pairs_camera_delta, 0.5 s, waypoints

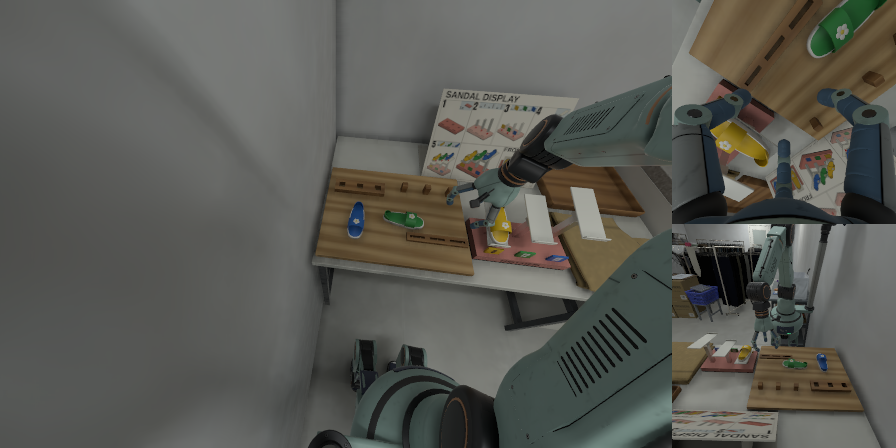R 372 -43 628, -7 40 91, -9 -91 40, 83, tips 0 -50 147, 43 25 147, -43 25 147. Base. Camera 1465, 0 -52 -85

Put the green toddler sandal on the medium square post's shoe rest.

position x=-144 y=-10 z=+77 rotation rx=-8.3 ry=+11.9 rz=+14.8 grip=-1 thumb thumb_x=+0 thumb_y=-1 thumb_z=+0 index index_x=+0 index_y=+0 index_z=+0 middle middle_x=-1 middle_y=+1 middle_z=+0
